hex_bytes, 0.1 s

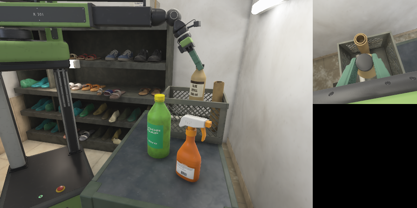R 210 94 804, 53 84 -16, -28 -1 -96, 36. Camera 425, 0 33 94, 100 -1 0

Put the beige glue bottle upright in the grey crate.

7B880086B800800800FFF
